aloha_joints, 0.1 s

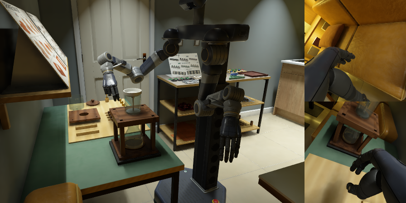R joints 28 54 -48 78 75 -95 -39, 496 -92 183, -17 3 -98, 24 97 -1, 27, tips 15 26 124, 24 67 125, 6 68 125, -10 40 66, -21 39 59. L joints 84 -6 -8 123 17 -84 -27, 223 481 86, 0 0 -100, -70 -72 0, 96, tips 15 12 123, 21 -106 124, 4 -106 125, -13 -107 122, -28 -104 102. Torso joints 615. Base. Camera 810 1046 547, -41 -86 -32, -90 43 0
[1.461, -0.109, -0.132, 2.150, 0.299, -1.469, -0.477, 1.00, 0.015, 0.012, 0.123, 0.021, -0.106, 0.124, 0.004, -0.106, 0.125, -0.013, -0.107, 0.122, -0.028, -0.104, 0.102, 0.497, 0.945, -0.841, 1.370, 1.306, -1.660, -0.684, 0.28, 0.015, 0.026, 0.124, 0.024, 0.067, 0.125, 0.006, 0.068, 0.125, -0.010, 0.040, 0.066, -0.021, 0.039, 0.059, 0.615, 0.000, 0.000, 0.000]

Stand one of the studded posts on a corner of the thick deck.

[1.461, -0.110, -0.132, 2.150, 0.299, -1.468, -0.477, 1.00, 0.015, 0.012, 0.123, 0.021, -0.106, 0.124, 0.004, -0.106, 0.125, -0.013, -0.107, 0.122, -0.028, -0.104, 0.102, 0.550, 0.902, -0.853, 1.261, 1.318, -1.686, -0.889, 0.28, 0.015, 0.026, 0.125, 0.024, 0.067, 0.125, 0.006, 0.068, 0.125, -0.010, 0.041, 0.066, -0.021, 0.039, 0.059, 0.615, 0.000, 0.000, 0.000]
